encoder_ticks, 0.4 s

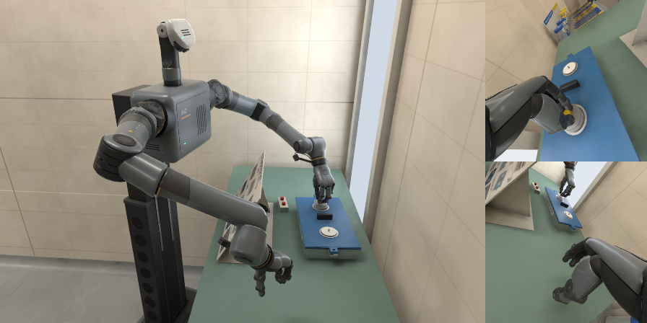R joints 60 82 -81 91 133 -45 -70, 546 -345 139, 0 1 -100, 39 92 1, 58, tips 16 9 123, 27 83 125, 6 84 124, -13 40 66. L joints 28 63 -46 103 72 -44 -13, 564 223 100, -1 0 -100, -65 76 1, 9, tips 17 -33 123, 24 -56 125, 6 -59 124, -14 -42 56. Torso joints 800. Base. Camera 759 -1022 810, -36 84 -40, 92 39 -1
2728,2985,1129,3082,3559,1541,1254,58,16,9,123,27,83,125,6,84,124,-13,40,66,2366,2762,1522,3225,2870,1550,1896,9,17,-33,123,24,-56,125,6,-59,124,-14,-42,56,800,0,0,2048

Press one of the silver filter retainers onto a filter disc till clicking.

2728,2985,1129,3082,3559,1540,1254,58,16,9,123,27,84,125,6,83,124,-13,40,66,2373,2758,1518,3217,2874,1540,1895,0,20,-56,114,23,-43,119,6,-47,118,-13,-42,57,800,0,0,2048
